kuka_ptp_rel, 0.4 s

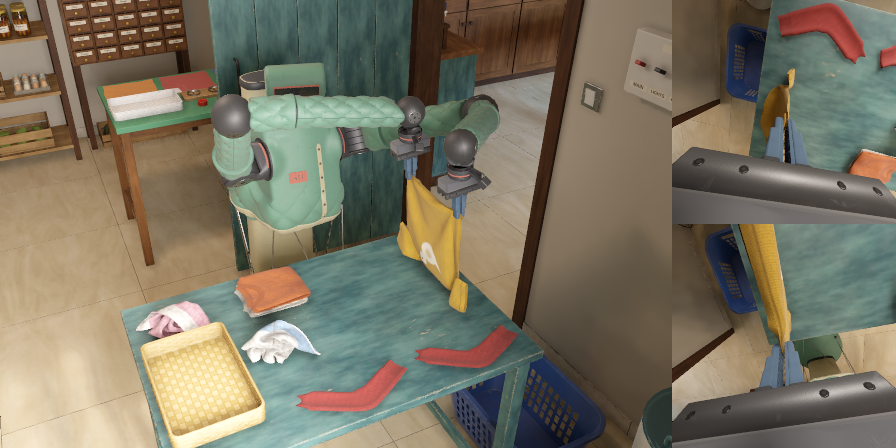R joints 135 18 -105 102 -48 79 79, 617 115 316, 0 8 -100, -7 -99 -8, 5. L joints 117 25 -96 75 109 -105 -134, 870 99 318, 0 8 -100, -7 -99 -8, 4. Torso joints 447. Base. Camera 2074 -952 1282, -74 41 -54, 49 87 -1

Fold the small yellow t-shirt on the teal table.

R: PTP_REL {A1 -1.22, A2 4.94, A3 -0.80, A4 5.33, A5 -2.39, A6 -4.02, A7 0.20}
R: GRIP(0.0)
L: PTP_REL {A1 -0.82, A2 -3.01, A3 -1.42, A4 0.47, A5 -1.38, A6 0.20, A7 2.60}
L: GRIP(2.7)
